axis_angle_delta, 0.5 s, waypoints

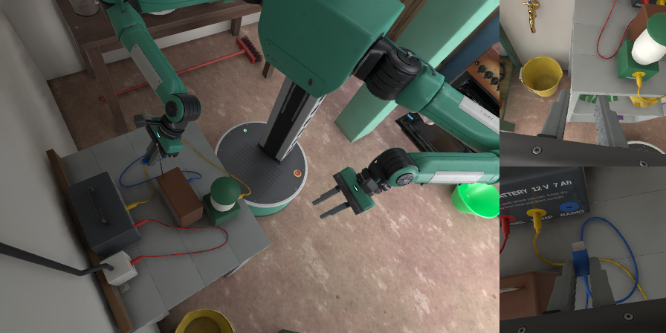R 627 -130 124, 53 -14 -84, -30 -96 -3, 16. L 448 333 233, 63 -30 -71, -42 -91 1, 29. Base. Camera 833 242 923, -44 -16 -88, -63 76 18

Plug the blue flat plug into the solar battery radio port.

right position: 5.1 -2.4 -4.4; rotation: 0.47 0.88 0.05 18.9; gripper: 0.0
left position: 0.0 0.0 0.0
base: 0.0 0.0 0.0
